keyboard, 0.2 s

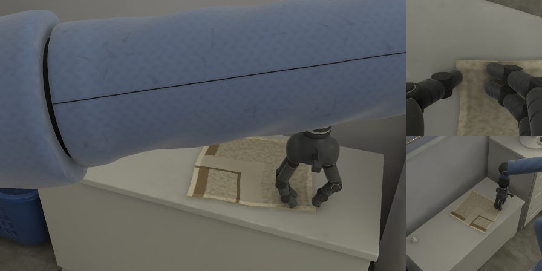R 233 638 760, 0 100 0, -98 0 18, 31, tips 0 -28 176, 15 25 177, -15 25 177. Camera 1120, 0 53 85, 100 0 0

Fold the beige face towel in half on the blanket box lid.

> d1 r6 z2
